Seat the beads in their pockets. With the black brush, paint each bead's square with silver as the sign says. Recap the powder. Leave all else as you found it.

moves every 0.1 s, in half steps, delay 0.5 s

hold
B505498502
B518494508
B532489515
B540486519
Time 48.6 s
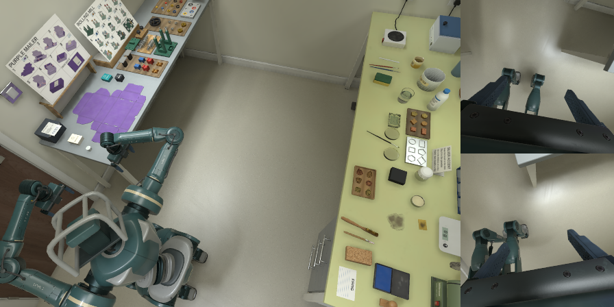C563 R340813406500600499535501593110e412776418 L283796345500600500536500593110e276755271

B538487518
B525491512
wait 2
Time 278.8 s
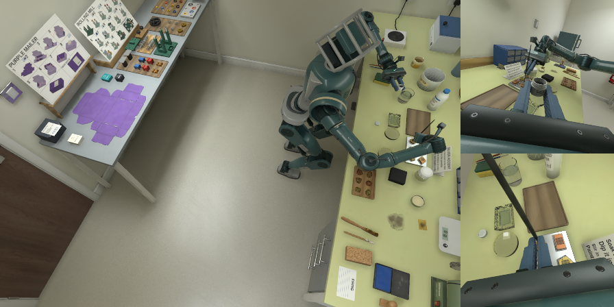C563 R726828434523571566594500467005e640803386 L708805493510506401400500490024e686791620

R487472500481488495500
R484488500475484493500
R483504499471484492500
R481510498469482491500
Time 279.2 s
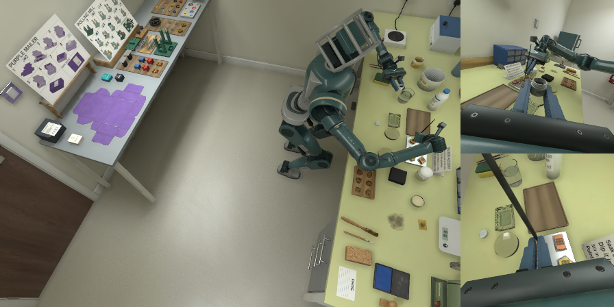C563 R726826434523571566594500467005e640802386 L708805492510506401400500490024e686791620

R481510498469482491500
R481510498468482492500
R480510499468482492500
R482510501468480492500
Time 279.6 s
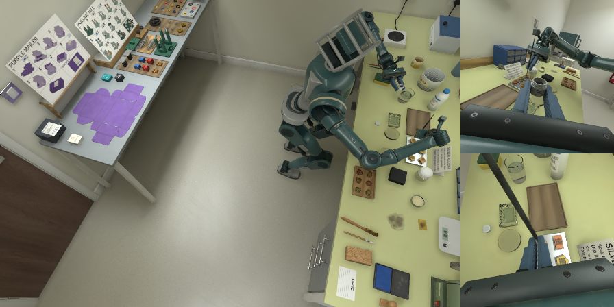C563 R723822434521580557597491477005e641798386 L708805493510506401400500490024e686791620

R482510501468480492500
R480510502469482491500
R480510502469482491500
R482510501468482492500
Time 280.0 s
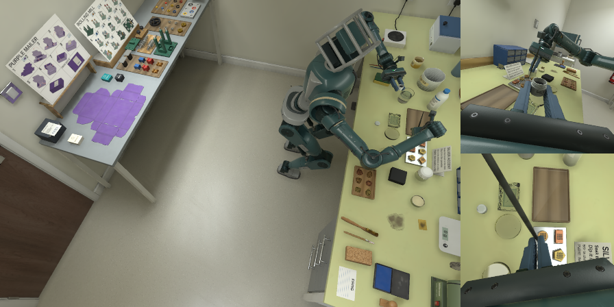C563 R719825434520590539598481494005e640795385 L708805492510506401400500490024e686791620

R482510501468480492500
R482510503469482491500
R480510502469482491500
R480510502468482492500
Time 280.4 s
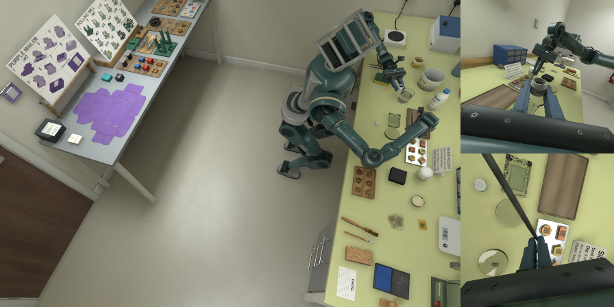C563 R714827434522596519596475513005e640792385 L708805493510506401400500490024e686791620

R480510502468482492500
R480510502469482491500
R480510502471482492500
R482510503469482494500
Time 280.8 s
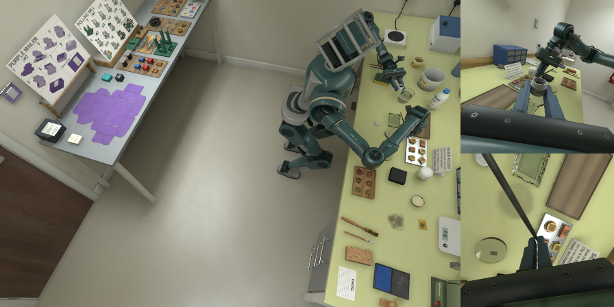C563 R710829434528596499591474533005e641790385 L708805492510506401400500490024e686791620

R482510503468482492500
R481512505469482491500
R479512504469482491500
R479510504468482492500
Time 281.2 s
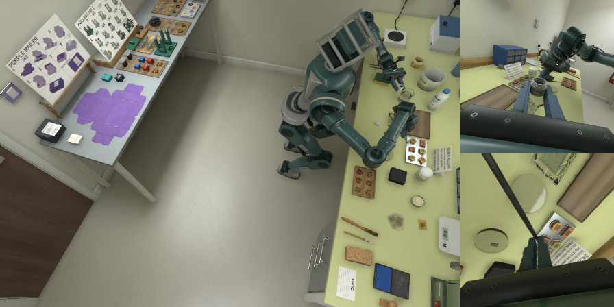C563 R706831435535592481583478551005e642789385 L708805493510506401400500490024e686791620

R481512505469482494500e515494510
R483520505475484493500e514490511
R489530501484490495500e513486510
R494540501491494498500
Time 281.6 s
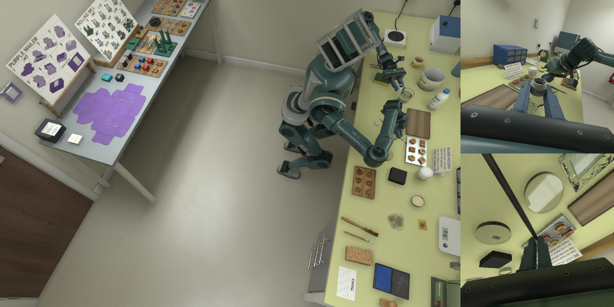C563 R701834436545583466574487566005e644789387 L708805493510506401400500490024e686791620

R499546502
R500540500
R500524500
R500516500
